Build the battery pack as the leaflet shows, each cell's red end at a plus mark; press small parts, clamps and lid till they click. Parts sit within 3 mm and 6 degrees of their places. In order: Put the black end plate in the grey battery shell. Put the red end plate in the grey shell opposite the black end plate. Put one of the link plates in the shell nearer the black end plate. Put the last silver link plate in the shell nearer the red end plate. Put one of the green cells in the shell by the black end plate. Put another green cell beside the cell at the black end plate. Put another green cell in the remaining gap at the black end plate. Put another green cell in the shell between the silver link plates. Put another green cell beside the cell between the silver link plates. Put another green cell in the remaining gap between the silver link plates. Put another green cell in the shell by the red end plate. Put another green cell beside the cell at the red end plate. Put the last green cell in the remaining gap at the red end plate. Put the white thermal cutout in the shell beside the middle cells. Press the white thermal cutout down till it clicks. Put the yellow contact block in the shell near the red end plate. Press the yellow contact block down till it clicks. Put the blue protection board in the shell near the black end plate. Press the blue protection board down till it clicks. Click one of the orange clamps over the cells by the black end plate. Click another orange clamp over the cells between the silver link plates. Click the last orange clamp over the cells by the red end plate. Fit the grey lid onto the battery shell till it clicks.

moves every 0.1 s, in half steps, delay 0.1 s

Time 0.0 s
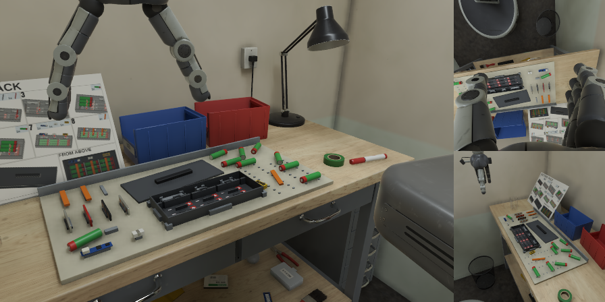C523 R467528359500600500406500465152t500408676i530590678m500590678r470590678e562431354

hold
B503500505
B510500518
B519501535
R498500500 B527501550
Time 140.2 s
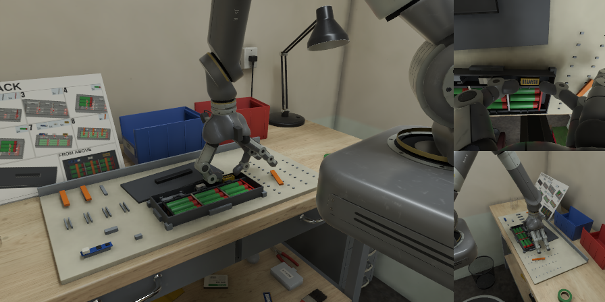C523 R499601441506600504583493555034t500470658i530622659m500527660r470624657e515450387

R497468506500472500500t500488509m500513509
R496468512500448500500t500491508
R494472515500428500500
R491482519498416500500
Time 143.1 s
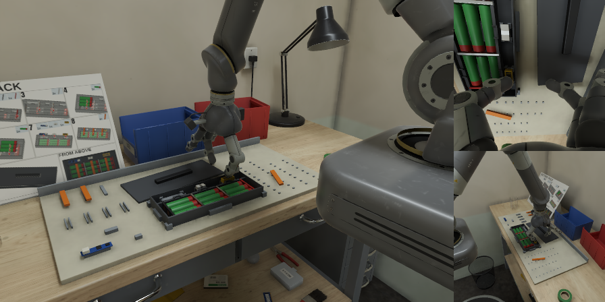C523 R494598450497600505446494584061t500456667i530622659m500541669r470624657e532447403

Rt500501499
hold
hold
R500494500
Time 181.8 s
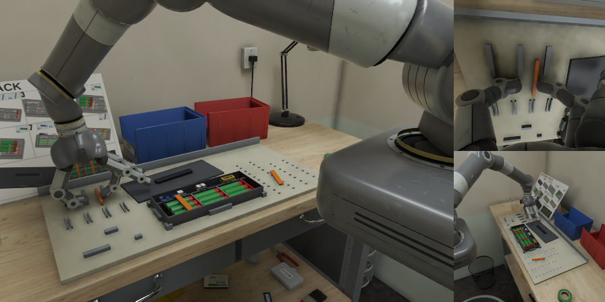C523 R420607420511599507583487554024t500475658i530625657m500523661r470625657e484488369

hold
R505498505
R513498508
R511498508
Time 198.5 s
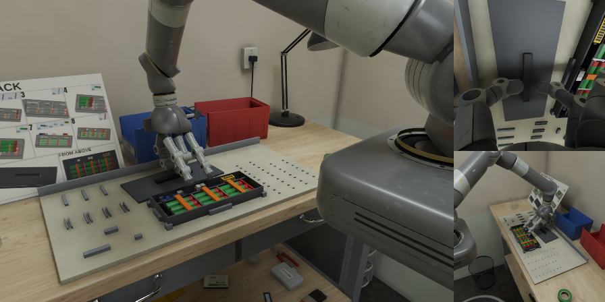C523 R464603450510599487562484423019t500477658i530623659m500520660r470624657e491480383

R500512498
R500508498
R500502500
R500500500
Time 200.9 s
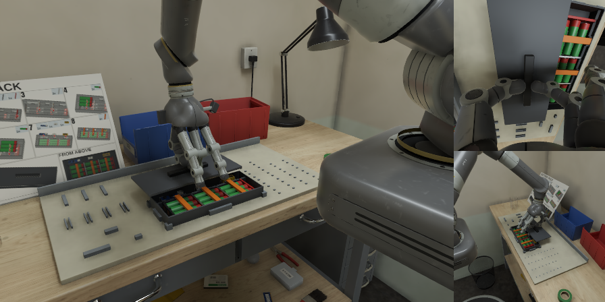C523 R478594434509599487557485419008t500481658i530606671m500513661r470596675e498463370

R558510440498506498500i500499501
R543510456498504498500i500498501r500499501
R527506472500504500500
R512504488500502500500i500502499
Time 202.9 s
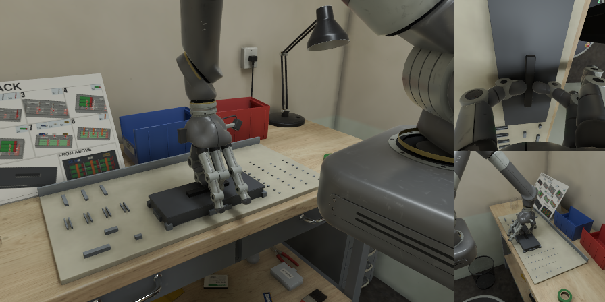C523 R488600423507599488554487417010t500483656i530606672m500516658r470595676e500460365

R502508498t500503500i500501500m500494499
R503494496t500499501m500500501
R502494498t500498500m500502500
Rt500497499i500500501m500504500
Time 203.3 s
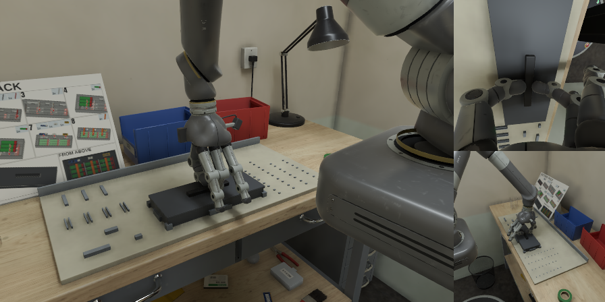C523 R488599423507599488554486417009t500482657i530606672m500515659r470595676e501460365

Ri500498502
Rt500498500i500504498r500507497
R500498500i500511492m500502501r500517491
R500490500t500499501i500511492r500520488
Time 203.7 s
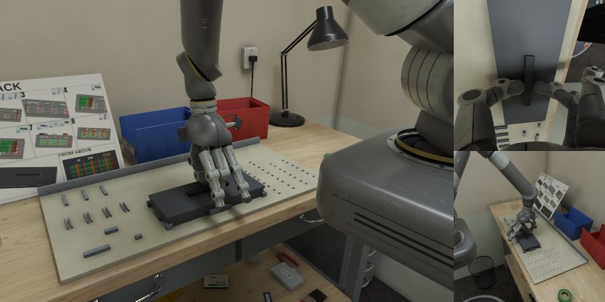C523 R488599423507599488554486417016t500479656i530607671m500518659r470598675e501459365

R500478500t500496501i500507495m500505500r500520486
R502460498t500488502i500511491m500511500r500513490
R503442494t500496501m500504500r500510492
R508424487t500490501i500509493m500509500
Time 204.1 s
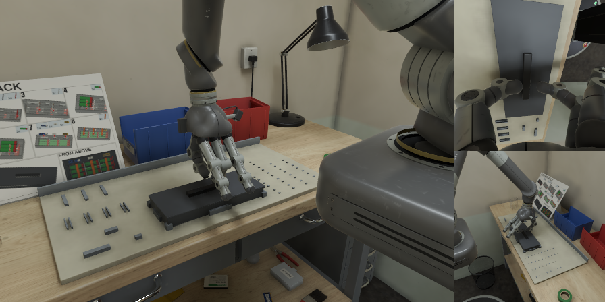C523 R489592423507599488554486417028t500474658i530617663m500525660r470620661e503456363

R513412480t500488505m500514509
R518410474t500485509i500504496
R518416472t500489508r500501499
R516436474
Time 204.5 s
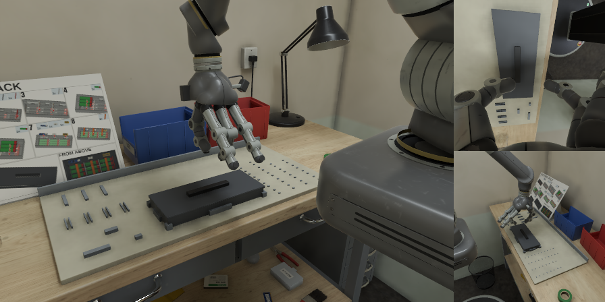C523 R492573418506599488554487417054t500461664i530624658m500539668r470624658e516444356

R513456480
R508478489
hold
hold
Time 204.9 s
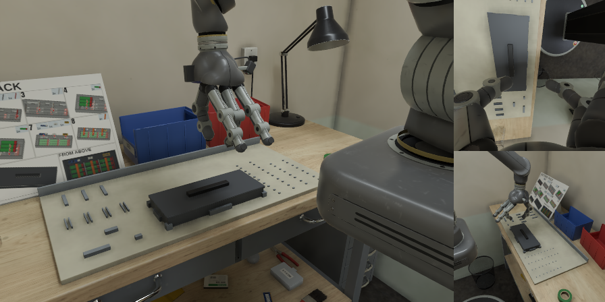C523 R494565415507599488554486417060t500457668i530625657m500540669r470624657e526438352

hold
hold
hold
hold
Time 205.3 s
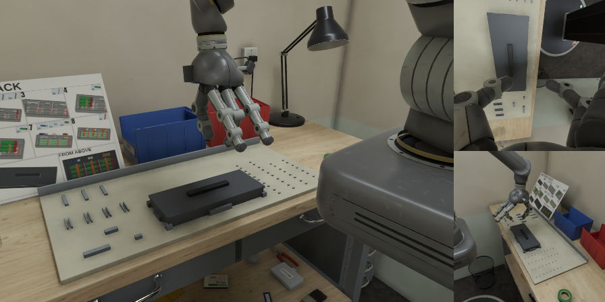C523 R494565415507599488554486417059t500457667i530625657m500540669r470624657e526438352

hold
hold
hold
hold
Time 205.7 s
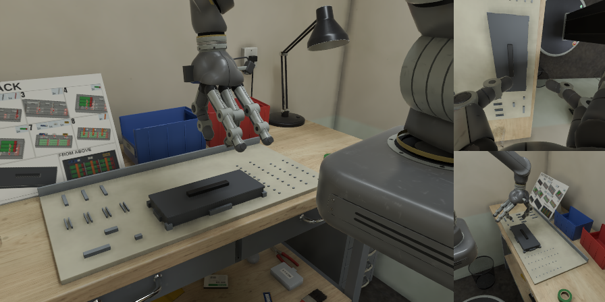C523 R494565415507599488554486417059t500457667i530625657m500540669r470624657e526438352

done
